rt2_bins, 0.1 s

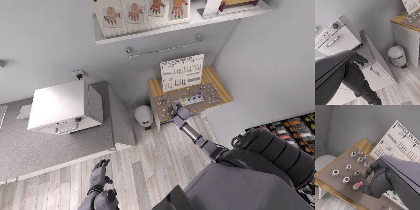R 373 -356 86, 0 0 -100, 92 -39 0, 9, tips 15 29 124, 22 64 125, 5 43 74, -11 40 66, -27 38 59. L 300 260 230, 0 0 -100, -97 26 0, 96, tips 15 12 123, 26 -105 124, 5 -106 125, -16 -106 122, -40 -102 103. Base. Camera 206 -37 960, 31 -25 -92, -63 -78 0

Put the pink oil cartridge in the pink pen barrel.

0 128 128 125 128 128 128 248 128 130 128 128 127 128 128 128 128 128 128 128 128 128 128 128 128 128 128 128 128 0 128 128 128 128 128 128 128 128 128 128 128 128 128 128 128 128 128 128
